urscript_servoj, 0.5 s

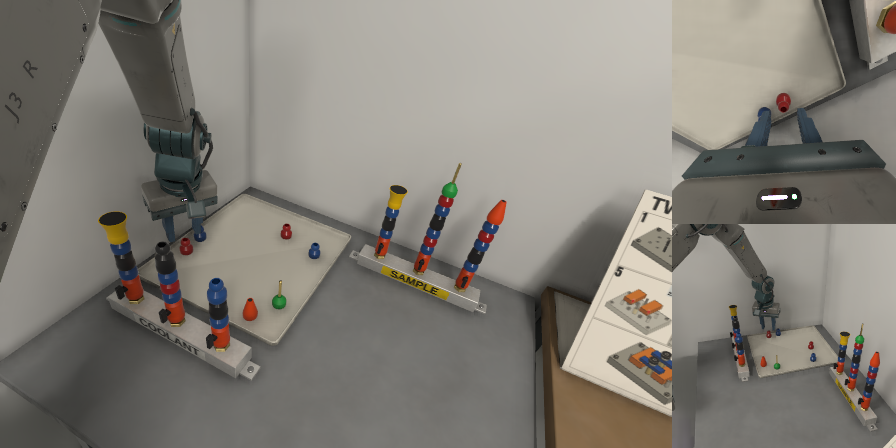R joints -13 47 10 99 -2 25 -34, 587 217 879, 12 16 -98, -81 59 0, 38. Torso joints 580. Base. Camera 133 -151 1335, 79 14 -60, 27 -95 14
servoj([-0.2188, 0.8177, 0.1747, 1.7308, -0.0314, 0.4289, -0.5872])
rq_move(168)
set_torso([0.580])
set_base([0.000, 0.000, 0.0000])

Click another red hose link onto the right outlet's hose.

servoj([-0.2216, 0.8475, 0.1714, 1.7269, -0.0345, 0.4026, -0.5870])
set_base([0.000, 0.000, 0.0002])
